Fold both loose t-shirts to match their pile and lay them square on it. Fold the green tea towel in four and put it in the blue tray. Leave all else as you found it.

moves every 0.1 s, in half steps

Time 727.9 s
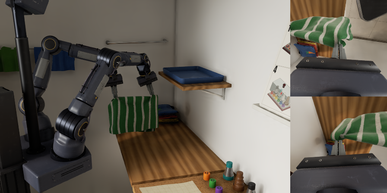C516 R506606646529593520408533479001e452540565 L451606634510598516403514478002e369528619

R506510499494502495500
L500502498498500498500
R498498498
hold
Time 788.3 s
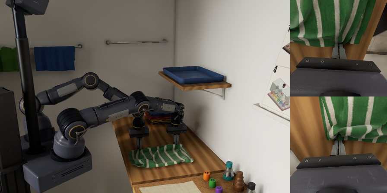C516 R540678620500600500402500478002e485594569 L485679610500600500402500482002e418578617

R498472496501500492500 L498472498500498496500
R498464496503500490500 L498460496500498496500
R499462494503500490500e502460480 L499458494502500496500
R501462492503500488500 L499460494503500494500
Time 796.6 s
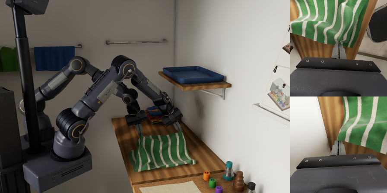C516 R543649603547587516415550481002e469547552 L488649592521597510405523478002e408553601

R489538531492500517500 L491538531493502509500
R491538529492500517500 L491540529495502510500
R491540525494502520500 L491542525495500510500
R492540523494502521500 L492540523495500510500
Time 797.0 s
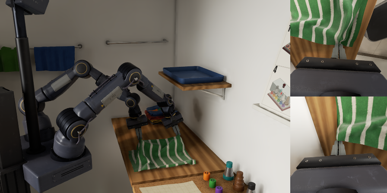C516 R542658609535593510409536480002e476556556 L486658598514599506404515478002e411559608

R492542523492500523500 L492542523495500510500
R492542523492500523500 L492544523495500510500
R494540521494500521500 L492540521495500508500
R494536520494500521500 L492536519495500510500
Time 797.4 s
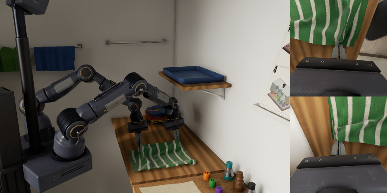C516 R541667613520598505405521478002e481569561 L485667602508600502403509478002e415566612

R492534517494500521500 L492534517497500510500
R495526514496500518500 L495526514499500508500
R495516510497500514500 L495516510499500506500
R496506504 L496506504
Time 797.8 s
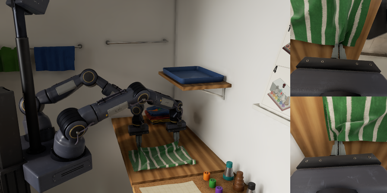C516 R540673616505600501403506478002e485582565 L485673606502600501403502478002e417573614

R496500502500500502500
L496498500
hold
hold
R498490496500500498500 L498490498
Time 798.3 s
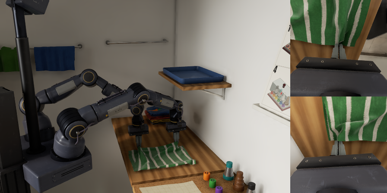C516 R540673616505600501403505478002e485583566 L484673606502600501403502478002e417573615

R497480492501500494500 L499480494
R497468488503500488500 L497470488500500498500
R496462483503500486500 L498464484
R496460480503502486500 L496460481500500498500
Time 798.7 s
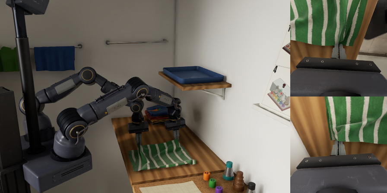C516 R540668614512599503403513478002e483574562 L485668603503600501403503478002e416569613

R496460478502500484500 L496460481500500498500
R494460479502500484500e484452476 L494462479500500498500
R492462477503500486500e484454474 L494464477500500498500
R490462475503500488500e480456478 L492464475
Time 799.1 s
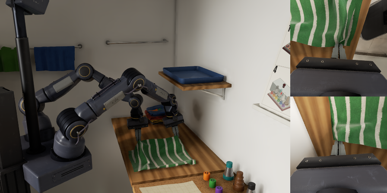C516 R540660610523597505405523479002e479562557 L484660599504600501403504478002e413564611

R489462473501500490500e480458480 L489464473
R485464470501500492500 L483462470
R481464466501500492500 L479462466
R477468468501500492500 L477468466500500502500
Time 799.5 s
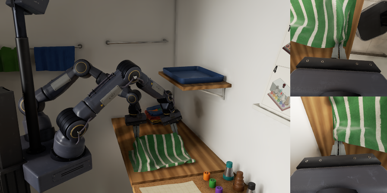C516 R537652603530595507407531479002e474552552 L482652592505600501403505478002e410558608

R477474474501500494500 L478476474
R479486484 L479488486500500502500
R482498496 L480504500498500504500
R483512510 L481520514498500504500
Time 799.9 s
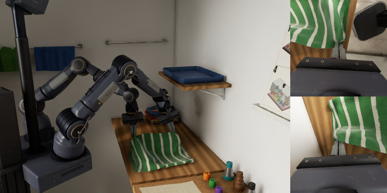C516 R533649599532594507408533479002e470547549 L478649588503600501403503478002e408555607

R482522518500500502500 L482534524500500504500
R484524519500500504500 L483538528500500504500
R488520517 L487540529
R490516517500500504500 L489538527
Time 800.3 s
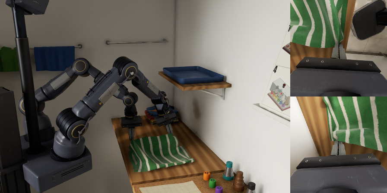C516 R530654603530595506407531479002e471549553 L475657594500600500403500478002e410558611

R492512515 L492536523
R493510511500500502500 L494534521
R493508509500500502500 L496532520
R495504508500500502500 L498526516
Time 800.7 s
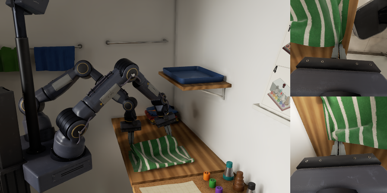C516 R529657605528596506407529479002e472552555 L474665599500600500402500478002e411561614

R497504506500500502500 L499518512
L499508506
hold
hold
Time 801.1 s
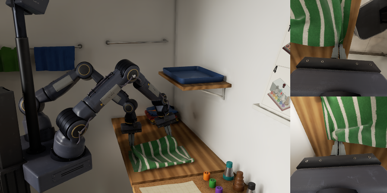C516 R529658606527596506406528479002e473553556 L474668601500600500403500478002e412563614

hold
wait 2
R498498502 L498502502
R500500502 L500506504
R502502504 L503512508
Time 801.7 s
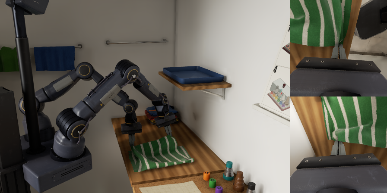C516 R529658607527596506406528479002e473553556 L475669601500600500403500478002e412563615

R505504507 L507514511
R509506509 L509514511
R509508509500500500500 L511512509
R513508511500500502500 L513510509
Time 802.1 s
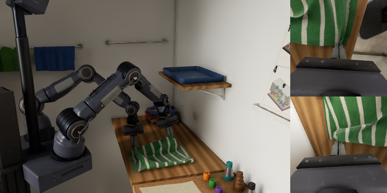C516 R531660608527596506406527479002e474556557 L477672603500600500403500478002e414567615

R515506512 L515508508
R515506512 L517506508
R517506510500500500500 L518506506
R517506510 L516504506
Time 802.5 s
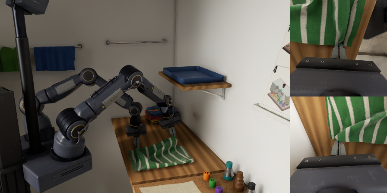C516 R535662611526597506406526479002e477560559 L481674605500600500403500478002e416572615

R517506510 L515504508
R517504510 L517502508
R517502510 L518502506
R511500507 L512500503
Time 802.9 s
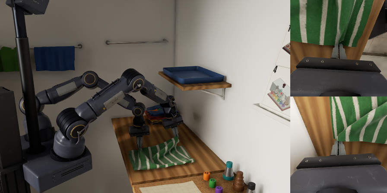C516 R540663613525597506406526479002e479564561 L486675607500600500403500478002e418576615

R508500505 L508498503
hold
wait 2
R498498500
hold
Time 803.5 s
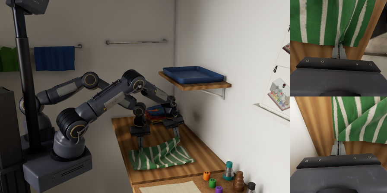C516 R541663614526597506406526479002e479566561 L486675607500600500403500478002e419577615

hold
R496498504500500498500
R493498507501500494500 L496500500500500498500
R493498511501500488500 L496500502500500496500
R493496513503500486500e489492511 L494498501501500494500
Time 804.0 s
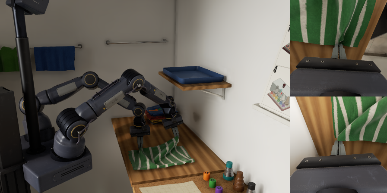C516 R541664615529595506407530479002e478565563 L486675607502600500403502478002e418576615

R495498514504500484500e487492511 L494498501503500492500
R495498514504500484500 L496500500503500492500
R495502510503500488500 L496500500
R495506510503500490500 L494498501500500496500
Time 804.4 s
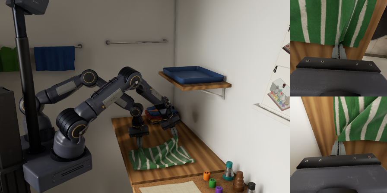C516 R540664618539592509411540480002e475563566 L486675607506600502403506478002e417574615

R495510508503500490500 L496498502501500494500
R495512508501500490500 L494500499501500494500
R496512504501500492500
R496510502501500494500 L496498500500500498500
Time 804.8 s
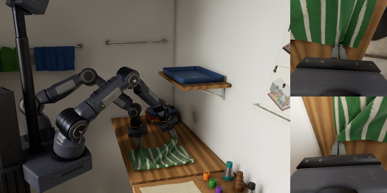C516 R539667619544589510413546480002e472563570 L485676607510600502403510478002e416572615

R498504500500500496500
hold
hold
hold
R498490496 L498488498500500498500
